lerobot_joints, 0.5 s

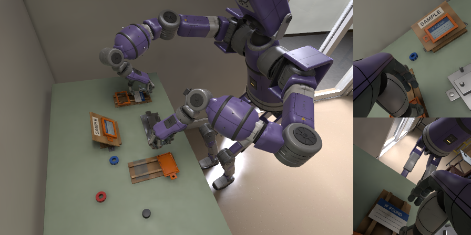R joints 132 18 -117 47 -46 108 36, 552 -164 57, 0 0 -100, -99 16 0, 49, tips 15 15 124, 23 79 125, 6 79 125, -10 40 66. L joints 119 48 -85 111 55 -73 62, 578 141 71, 1 0 -100, -100 8 -1, 33, tips 15 -22 124, 24 -69 126, 6 -72 126, -10 -40 66. Torso joints 310. Camera 794 545 690, -37 -58 -72, -89 44 10
{"right_j1.pos": 131.6, "right_j2.pos": 17.7, "right_j3.pos": -116.8, "right_j4.pos": 47.1, "right_j5.pos": -46.4, "right_j6.pos": 108.3, "right_j7.pos": 35.6, "right_grip.pos": 51, "right_thumb_x.pos": 14.7, "right_thumb_y.pos": 15.1, "right_thumb_z.pos": 124.0, "right_index_x.pos": 23.5, "right_index_y.pos": 79.0, "right_index_z.pos": 125.3, "right_middle_x.pos": 6.2, "right_middle_y.pos": 79.0, "right_middle_z.pos": 124.8, "right_ring_x.pos": -9.9, "right_ring_y.pos": 40.2, "right_ring_z.pos": 66.1, "left_j1.pos": 119.0, "left_j2.pos": 48.2, "left_j3.pos": -85.5, "left_j4.pos": 110.8, "left_j5.pos": 54.6, "left_j6.pos": -72.9, "left_j7.pos": 62.1, "left_grip.pos": 35, "left_thumb_x.pos": 15.4, "left_thumb_y.pos": -22.2, "left_thumb_z.pos": 124.5, "left_index_x.pos": 24.1, "left_index_y.pos": -69.0, "left_index_z.pos": 126.1, "left_middle_x.pos": 6.1, "left_middle_y.pos": -71.9, "left_middle_z.pos": 125.5, "left_ring_x.pos": -9.8, "left_ring_y.pos": -40.0, "left_ring_z.pos": 66.2, "t1.pos": 309.8}

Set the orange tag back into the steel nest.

{"right_j1.pos": 131.6, "right_j2.pos": 17.7, "right_j3.pos": -116.8, "right_j4.pos": 47.1, "right_j5.pos": -46.4, "right_j6.pos": 108.3, "right_j7.pos": 35.7, "right_grip.pos": 51, "right_thumb_x.pos": 14.6, "right_thumb_y.pos": 14.8, "right_thumb_z.pos": 124.0, "right_index_x.pos": 23.5, "right_index_y.pos": 79.2, "right_index_z.pos": 125.4, "right_middle_x.pos": 6.2, "right_middle_y.pos": 79.2, "right_middle_z.pos": 124.9, "right_ring_x.pos": -9.9, "right_ring_y.pos": 40.2, "right_ring_z.pos": 66.2, "left_j1.pos": 117.4, "left_j2.pos": 54.7, "left_j3.pos": -84.5, "left_j4.pos": 110.5, "left_j5.pos": 55.9, "left_j6.pos": -69.3, "left_j7.pos": 56.8, "left_grip.pos": 63, "left_thumb_x.pos": 15.4, "left_thumb_y.pos": -8.9, "left_thumb_z.pos": 124.4, "left_index_x.pos": 24.1, "left_index_y.pos": -84.5, "left_index_z.pos": 125.2, "left_middle_x.pos": 6.1, "left_middle_y.pos": -85.2, "left_middle_z.pos": 125.5, "left_ring_x.pos": -9.9, "left_ring_y.pos": -40.0, "left_ring_z.pos": 66.3, "t1.pos": 309.8}
